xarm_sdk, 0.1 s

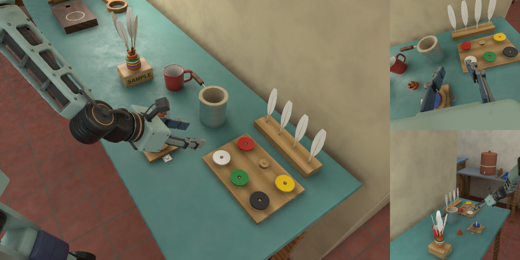R 453 367 116, 60 48 -64, 63 -78 0, 64. Base. Camera 504 -118 693, -5 65 -75, 100 7 0
arm.set_servo_cartesian([452.9, 367.4, 115.7, 179.7, -50.3, 39.3])
arm.set_gripper_position(391)
base.move(0.0, 0.0, 0.0)

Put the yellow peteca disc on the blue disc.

arm.set_servo_cartesian([506.4, 349.6, 110.7, 179.2, -50.9, 35.2])
base.move(0.0, 0.1, 0.0)
